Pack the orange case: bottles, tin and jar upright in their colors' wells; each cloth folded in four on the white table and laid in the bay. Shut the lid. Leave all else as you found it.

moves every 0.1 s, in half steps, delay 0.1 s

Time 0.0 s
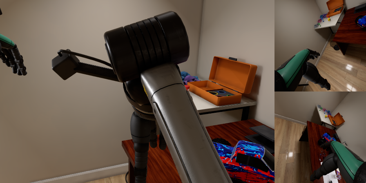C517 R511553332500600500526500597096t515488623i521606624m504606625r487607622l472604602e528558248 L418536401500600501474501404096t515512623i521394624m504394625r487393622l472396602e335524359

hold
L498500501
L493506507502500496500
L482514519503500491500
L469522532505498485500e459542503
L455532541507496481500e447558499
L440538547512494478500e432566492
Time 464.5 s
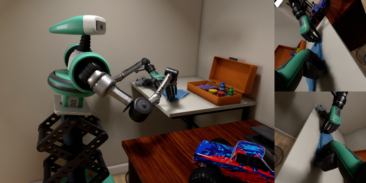C517 R554617595521597508489494599013t514532625i521562626m504559626r488561622l472563609e509600502 L542618636528595510446507584009t515466624i521442626m504442625r487444622l472443609e446612660

Rt501507499i500493499m500494499r500495500l500495500 Lt501496500i500501500m500505500r500506500l501506500
Rt501507499i500498499m500494499r500495500l500495500 Lt500495500m500505500r500506500l500506500
Rt500506500m500494500r500495500l500494500 Lt500495500m500505500r500505499l500505500
Rt500505500m500495500r500495500l501494500 Lt500495500m500505500
Rt500507500m500494500r500495500l501494500 Lt500495500m500504500
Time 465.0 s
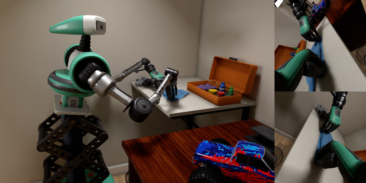C517 R554617596521597509489493599001t515540625i521560626m504552626r488554622l472555609e509601502 L542617636529595509446508584000t515460625i521442626m504450626r487452622l472451609e445612660

Rt500507499r500495500l501495500 Lt500494500
R503512498t500507497i500496499m501495497l500498500
Rt501513495i500492498m501493496r500497500l500499500 Lt501496499i500504499m501503499
R502510499t501514495i500491498 Lt501492497i500508498m501504498
Lt502488496i499510498m501505498
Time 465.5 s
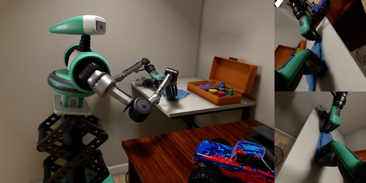C517 R554617595521597509489494599000t515543625i521560626m503551627r487547622l473549609e509600501 L542617636529595510446508584000t514457625i521442626m504451626r487453621l472451609e445612660

hold
hold
hold
R502502499498502501500 L502502503501498502500i500508497
R503492501500504500500 L503492501500496500500
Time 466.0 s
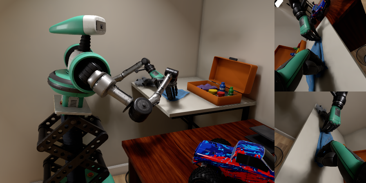C517 R554617595521597508490494599000t515543625i521559626m503551627r487547622l473549610e509601501 L542617636528595510446507584000t515456625i521443627m504452626r487453621l472451609e446612660

R503478505502506496500 L505476497499492498500
R502462506504508495500 L504460495499490498500
R501446504507510493500 L503444493499486496500
R502436503510512489500 L502434492497482492500
R503432501510516489500 L502430492496480491500
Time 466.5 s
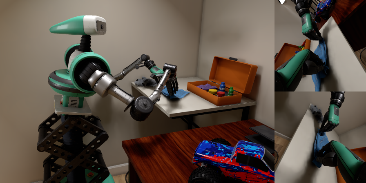C517 R555606597527596512497489599000t516544625i521558626m503550627r487547622l473549610e510598501 L543606634530595511437511577000t516456625i521444626m504452626r487453621l472451609e448610660

R502430499510516489500 L502430492496480491500
R502430496511516488500 L500430493498482489500
R502430496511516488500 L501430494497482488500
R501432497511516488500 L501432494495480489500
R501430497511514488500 L498430494495482489500
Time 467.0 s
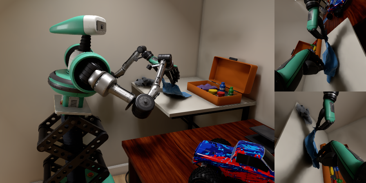C517 R556589596538591515509480597000t516544625i521558626m503550627r487547622l473549610e511595500 L544589633537592514427520566000t516456625i521444626m504452626r487453621l472451609e452606660

R497430495511512491500 L496428493498484489500e523482492
R492430495511512491500 L493428493498484489500
R487428494510510489500 L489430490495484489500
R486430493510510489500 L483432489495484489500
R481434493511510491500 L480434492495484489500
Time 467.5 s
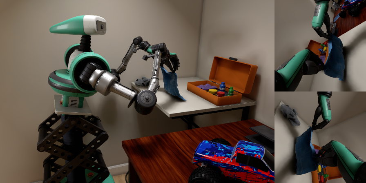C517 R554568595549585520518468593000t516544625i521558626m503550627r487547622l473549610e514590501 L542568631545588516420531552000t515456625i521444626m504452626r487453621l472451609e459600658

R478440493511510491500 L476438489496486491500
R475452490507508493500 L475452488496488491500
R475464490506504494500 L475464490497490492500
R478476493 L478476493498492494500
R487486494502502499500 L487486494
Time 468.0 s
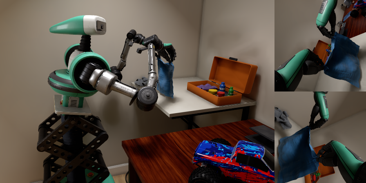C517 R548556592556580522521461590000t516544625i521558626m503550627r487547622l473549610e516586501 L535555628550585519418539542000t515456625i521444626m504452626r487453621l472451609e462596658

R493494497 L493494497500498500500
hold
hold
hold
hold
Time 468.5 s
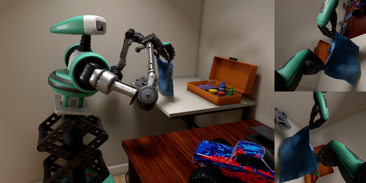C517 R548555592556580522522460589000t516544625i521558626m503550627r487547622l473549610e516586501 L535555628550585519418539541000t515456625i521444626m504452626r487453621l472451609e462596658

hold
hold
R500506500 L500508500
R503516501 L502518499
R506526501499500503500 L506528501499502498500
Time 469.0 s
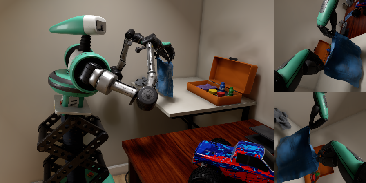C517 R548556592556580522522460589000t516544625i521558626m503550627r487547622l473549610e516586501 L535556628550585519418539541000t515456625i521444626m504452626r487453621l472451609e462596658

R509532503 L509532503
R523534509501500504500 L523534509499502503500
R538534514499500506500 L538534514501504504500
R547534517497500507500 L547536517501504504500
R548536519497500507500 L551536519499502506500
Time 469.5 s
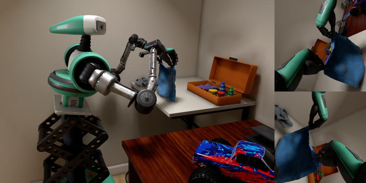C517 R555566595552583521524463590000t516544625i521558626m503550627r487547622l473549610e514590501 L542566630548586517418537543000t515456625i521444626m504452626r487453621l472451609e458601658

R547536517 L548536519499502506500
R544538516499500503500 L544538516499502503500
R543540515498500504500 L541540516499502503500
R543540515498500504500 L541540516499502506500
R541540516499500503500 L541542516499502506500
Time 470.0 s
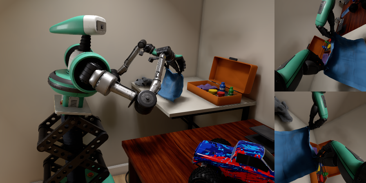C517 R566575599548585520525465590000t516544625i521558626m503550627r487547622l473549610e514592504 L553575635545588516417534544000t515456625i521444626m504452626r487453621l472451609e458601657

R541542516499500503500 L540542514499502503500
R540544514499502506500 L540542514499502503500
R540542514 L540542514498500504500
R539542515498500504500 L540544514498502504500
R540544514498500504500 L539544515501502504500
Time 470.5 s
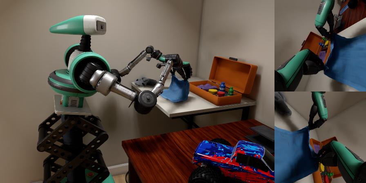C517 R579588604544588518527468591000t516544625i521558626m503550627r487547622l473549610e514594510 L566589639540590514416530545000t515456625i521444626m504452626r487453621l472451609e460601655

R539542515498500504500 L539542515501502504500e507484507
R538542514499500506500 L538542514501502504500e510482508
R532536512 L530536514499502503500
R525528510499500503500 L524528508499504503500
R516518506 L518518505
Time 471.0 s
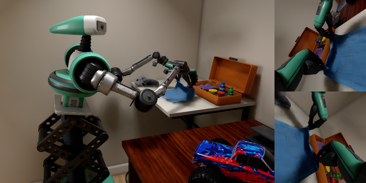C517 R587598608541590517528470591000t516544625i521558626m503550627r487547622l473549610e515594515 L574599642537592513416527547000t515456625i521444626m504452626r487453621l472451609e463598655

R509510503 L509510503e502490506
R503506501 L504506502500500500500
L499500503
hold
L499498498
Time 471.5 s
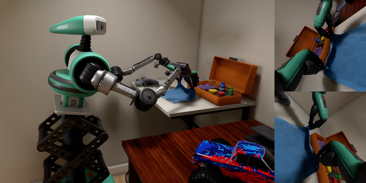C517 R589600608540590517528470591000t516544625i521558626m503550627r487547622l473549610e515594517 L576601643536592513416526548000t515456625i521444626m504452626r487453621l472451609e464596656

R500498500
R500496500 L497498499
R496492498 L494492499498500501500
R491486497 L492484498499498503500
R487478494 L485476495498498504500
R480474492 L477472491498498504500
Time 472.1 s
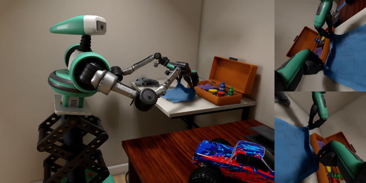C517 R588598608540590517528470591000t516544625i521558626m503550627r487547622l473549610e515593516 L575599643535593513416525547000t515456625i521444626m504452626r487453621l472451609e464595656

R470470486 L466470489497496507500
R460472483498498501500 L457472485497496509500
R455480482497496502500 L452480481497498509500
R452494481497494502500 L449492481495498508500
R452512481497492502500 L450510482495498508500
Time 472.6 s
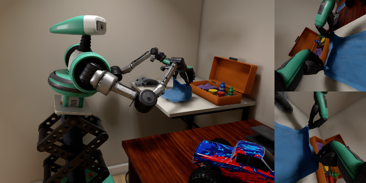C517 R579592604540590516527471592000t516544625i521558626m503550627r487547622l473549610e514594510 L564593639529595511413522544000t515456625i521444626m504452626r487453621l472451609e461597659

R452524479495492503500 L451524484497500509500
R455530479493492504500 L454532485498500508500
R457534482493490504500 L456536484497500507500
R460538483495490503500 L459538484497500507500
R463540484495492503500 L462538486497500507500
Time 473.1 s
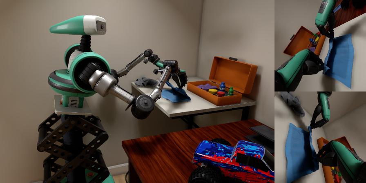C517 R566600598536592515520476595000t516544625i521558626m503550627r487547622l473549610e509599501 L552600634523597508411517543000t515456625i521444626m504452626r487453621l472451609e453605660

R470536486495492503500 L470536491499500506500
R477530491497494502500 L478530493499500506500
R485520495498496501500 L485520495
R492512495 L491512497
R496504498498498501500
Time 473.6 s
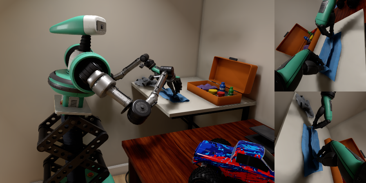C517 R560608595534593514515479597000t516544625i521558626m503550627r487547622l473549610e506602497 L545608632519598507411514543000t515456625i521444626m504452626r487453621l472451609e448609661

hold
hold
R497502499501500502500 L497502499
R495504496 L493504497501502502500
R492508495499498503500 L489508498502502503500
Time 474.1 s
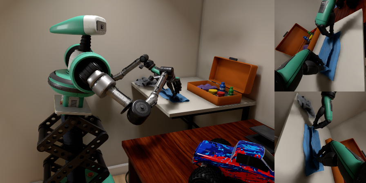C517 R559608595533593514515480597000t516544625i521558626m503550627r487547622l473549610e506602496 L544609632519598507411514543000t515456625i521444626m504452626r487453621l472451609e447610661

R490510495497496502500 L487510494502500503500
R486516493497494502500 L484516494503500505500
R483518492498494504500 L481518493504500507500
R486518493498494504500 L483518492503500508500
R488516493497496502500 L487516494502500506500
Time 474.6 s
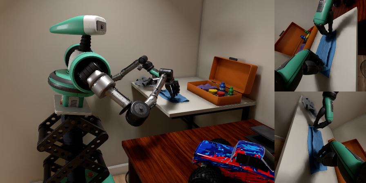C517 R556612594531594514511482598000t516544625i521558626m503550627r487547622l473549610e505603495 L541612630515598509411509544000t515456625i521444626m504452626r487453621l472451609e446611661

R492512495498498501500 L492512495502500503500
R494506499498498501500 L496506498502500503500
L497502499
hold
hold
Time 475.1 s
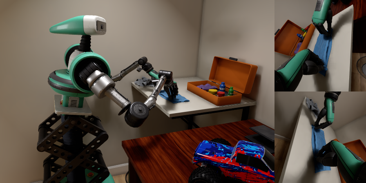C517 R554615593529595513509484598000t516544625i521558626m503550627r487547622l473549610e504603494 L538615629511599511410505544000t515456625i521444626m504452626r487453621l472451609e445611661

L500498500
Rt500511496 Ll500499500
Rt500504499i500498499m501500499r499505500l499505500 L500498500t500496498i499503498m500498499r500495501l499495501
Rt499491500i500505500m501512500r500513501l499513501 Lt500509500i500494499m499485502r500489501l498488501
R501498497t499483499i500510499m501516499r500520500l499522501 L498496501t500515499i500489499m500479501r499481501l499481501
R501496497t499481499i499510500m501514499r500517501l500516500 L499496503499498498500t500520500i500488500m500487500r500485500l500486500
R499494496t500487499m500510499r500510499l501507499 L499496503t500513500i500492500m501492498r501492499l501493499
R499494496t500495500m500505500l501502499 L498496504500498500500i500497500m500497498r501495499l502495499
